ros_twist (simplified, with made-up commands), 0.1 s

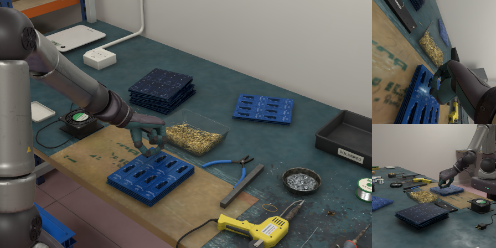R 509 58 37, 0 -46 -89, 99 -10 5, 0, tips 18 41 107, 19 51 109, 6 45 62, -10 43 56, -22 42 51. Base. Camera -263 -746 821, 63 57 -53, 67 -74 -1

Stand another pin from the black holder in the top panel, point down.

twist: {linear: {x: 0.000, y: 0.000, z: -0.010}, angular: {x: 0.00, y: 0.00, z: 0.00}}
gripper: {position: 0.000}
thumb: {thumb_x: 0.000, thumb_y: 0.000, thumb_z: 0.000}
index: {index_x: 0.000, index_y: 0.000, index_z: 0.000}
middle: {middle_x: 0.000, middle_y: 0.000, middle_z: 0.000}
ring: {ring_x: 0.000, ring_y: 0.000, ring_z: 0.000}
little: {little_x: 0.000, little_y: 0.000, little_z: 0.000}
cmd_vel: {linear: {x: 0.000, y: 0.000}, angular: {z: 0.00}}
